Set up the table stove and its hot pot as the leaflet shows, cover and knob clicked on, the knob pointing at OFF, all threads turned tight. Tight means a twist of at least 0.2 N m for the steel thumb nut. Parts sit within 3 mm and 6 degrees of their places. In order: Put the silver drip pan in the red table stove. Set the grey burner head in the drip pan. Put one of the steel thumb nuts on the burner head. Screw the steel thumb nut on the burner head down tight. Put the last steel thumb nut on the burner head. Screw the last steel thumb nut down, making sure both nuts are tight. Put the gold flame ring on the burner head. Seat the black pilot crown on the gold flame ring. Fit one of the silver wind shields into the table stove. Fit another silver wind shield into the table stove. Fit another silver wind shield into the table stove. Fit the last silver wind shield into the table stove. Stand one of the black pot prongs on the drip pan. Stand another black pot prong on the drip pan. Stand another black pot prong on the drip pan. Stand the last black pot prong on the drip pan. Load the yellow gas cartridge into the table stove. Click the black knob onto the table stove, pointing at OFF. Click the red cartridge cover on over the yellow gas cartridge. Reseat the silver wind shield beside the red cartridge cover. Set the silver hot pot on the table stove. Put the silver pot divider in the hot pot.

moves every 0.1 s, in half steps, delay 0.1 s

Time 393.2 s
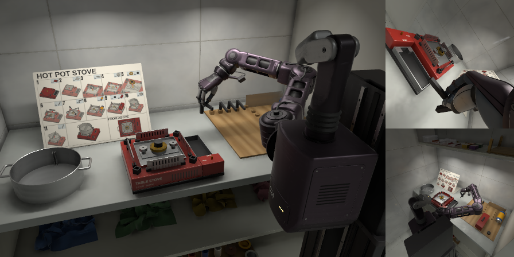C529 R515629531482598510416490447001t513534604i519548605m505547605r492535548l482534543e597597508

R415478394483468501500
R404480401483466501500
R395486415483468501500
R386492429485470499500
R374496442485472499500
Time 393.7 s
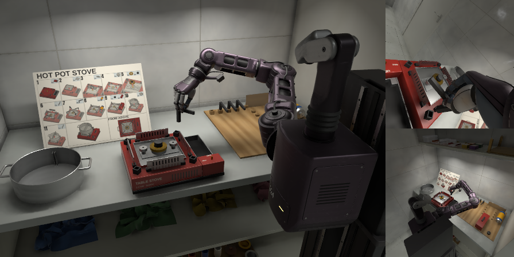C529 R490623503482598489436480426001t513534604i519548605m505547605r492535548l482534543e571599516

R376502455488476498500
R407504470492484499500
R444502484496490501500
R465500491497494501500
R469500492497494501500
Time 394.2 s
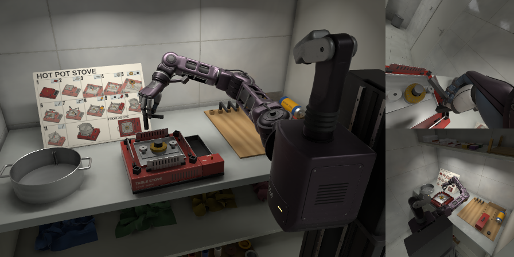C529 R467624495486597479448475418001t513534604i519548605m505547605r492535548l482534543e546606515

R465502491
R465500491500496500500
R465500491498494499500
R459506491498492499500t505537476r500501499l500501499
R449522488498492499500e442466472
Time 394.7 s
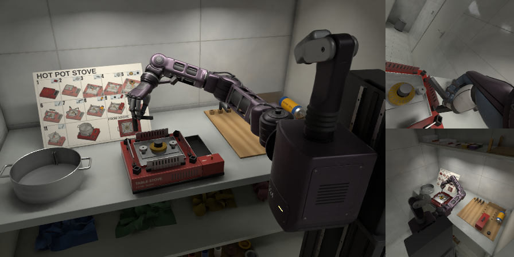C529 R457625492488596476453473416001t513534604i519548605m505547605r492535548l482534543e532605510

R459530489498494499500e457474477
R480528496
R501522498
hold
R503500499
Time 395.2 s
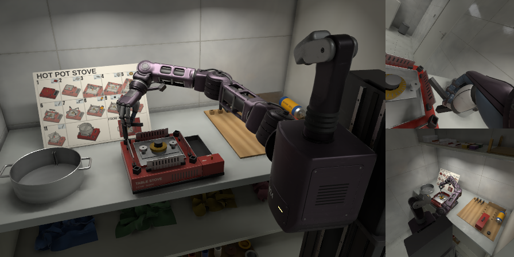C529 R451631491489596474456472415001t513533604i519548605m505547605r492535547l482535543e527602508

hold
hold
hold
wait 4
R505498497
hold
